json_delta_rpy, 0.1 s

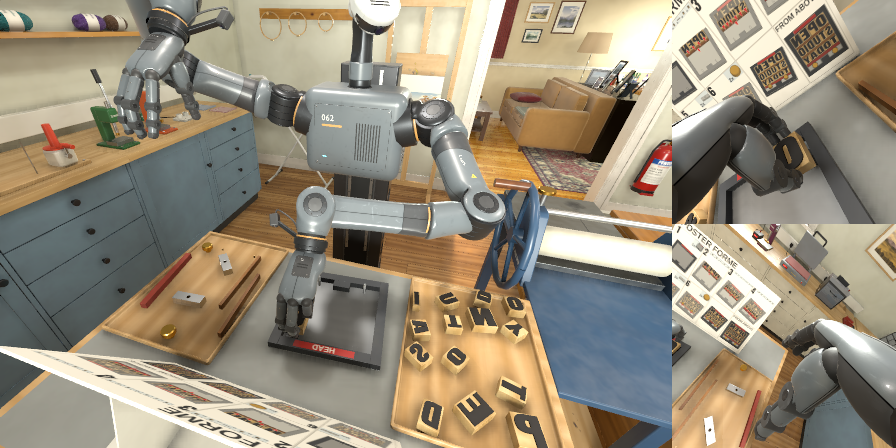R 508 -233 393, 0 0 -100, 100 0 0, 96, tips 17 -13 122, 29 106 123, 6 107 125, -18 107 121. L 582 16 56, 0 0 -100, -100 -8 0, 45, tips 17 -15 123, 26 -77 125, 6 -77 124, -14 -43 57. Base. Camera 945 201 538, -80 -23 -55, -29 96 2

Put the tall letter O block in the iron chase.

{"left": {"position": {"x": -0.2, "y": 0.3, "z": -4.9}, "rotation": {"roll": 0.2, "pitch": -0.3, "yaw": 0.0}, "grip": 0.32}}
